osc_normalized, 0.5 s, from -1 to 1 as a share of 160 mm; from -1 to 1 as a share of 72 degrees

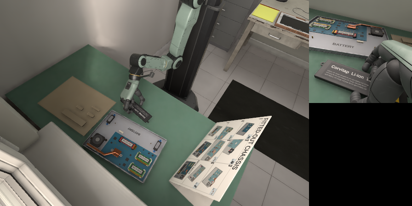R 561 -15 6, 11 41 -90, 98 -20 2, 35, tips 21 19 135, 21 93 136, 8 53 89, -13 48 80. Base. Camera 991 292 836, -52 -24 -82, -51 86 7

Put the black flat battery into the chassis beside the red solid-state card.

[0.000, 0.000, 0.000, 0.000, 0.000, 0.000, 0.52, 0.013, 0.032, -0.044, 0.004, -0.023, -0.029, 0.000, 0.000, 0.000, 0.000, 0.000, 0.000, 0.000, 0.000, 0.000]
